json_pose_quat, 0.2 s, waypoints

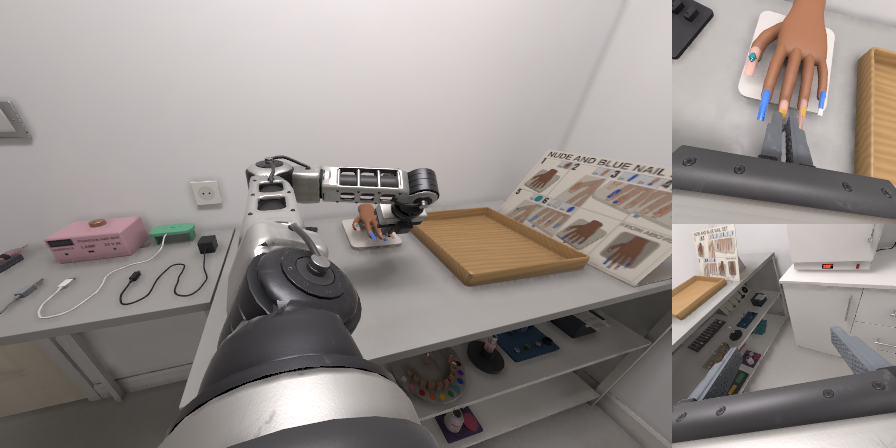R 379 -301 242, 76 49 -42, 55 -84 0, 110. L 315 600 96, 2 62 -78, 100 -3 0, 7. Base. Head 78 27. Camera 59 89 396, 19 87 -45, 98 -21 0
{"right": {"position": [0.379, -0.301, 0.242], "rotation": [0.153, -0.808, -0.241, -0.515], "gripper": 0.110}, "left": {"position": [0.315, 0.600, 0.096], "rotation": [0.229, -0.679, -0.656, -0.236], "gripper": 0.007}, "base": [0.000, 0.000, 0.000], "head": [1.360, 0.471]}

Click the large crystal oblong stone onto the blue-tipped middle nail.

{"left": {"position": [0.315, 0.618, 0.089], "rotation": [0.226, -0.680, -0.655, -0.239], "gripper": 0.000}}
